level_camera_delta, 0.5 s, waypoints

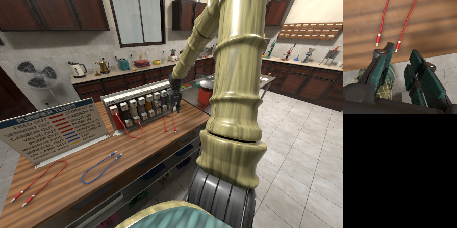R 26 482 705, 0 100 -1, 99 0 17, 30. Base. Head -54 36. Camera 675, 0 60 80, 100 0 0

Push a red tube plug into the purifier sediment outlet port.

R500605499501500500500 B500500500
